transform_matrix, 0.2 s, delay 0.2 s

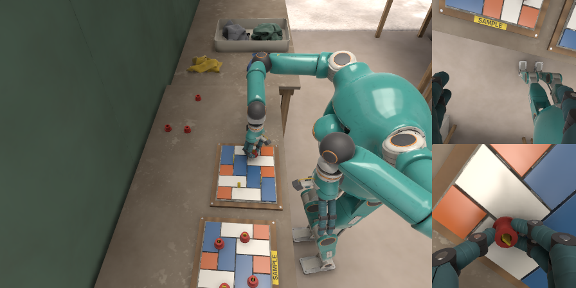R 404 -87 49, -1 -1 -100, 82 58 -1, 16, tips 0 -17 145, 12 16 146, -12 17 146. L 322 346 284, 0 0 -100, 0 -100 0, 126, tips 0 75 145, 12 -74 147, -12 -74 147. Base. Camera 600 754 995, -3 -69 -72, -99 9 -5
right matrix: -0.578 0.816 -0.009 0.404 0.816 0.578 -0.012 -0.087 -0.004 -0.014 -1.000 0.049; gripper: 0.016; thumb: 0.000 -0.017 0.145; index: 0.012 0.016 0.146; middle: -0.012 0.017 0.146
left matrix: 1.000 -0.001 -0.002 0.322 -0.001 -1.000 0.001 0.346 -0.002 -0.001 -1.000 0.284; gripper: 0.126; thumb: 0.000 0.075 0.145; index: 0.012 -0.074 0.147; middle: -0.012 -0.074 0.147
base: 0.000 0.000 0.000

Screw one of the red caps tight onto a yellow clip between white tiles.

right matrix: 0.254 0.967 -0.009 0.404 0.967 -0.254 -0.021 -0.085 -0.022 -0.004 -1.000 0.048; gripper: 0.001; thumb: 0.000 0.002 0.137; index: 0.012 0.001 0.141; middle: -0.012 0.002 0.141
left matrix: 1.000 -0.001 -0.002 0.322 -0.001 -1.000 0.002 0.346 -0.002 -0.002 -1.000 0.284
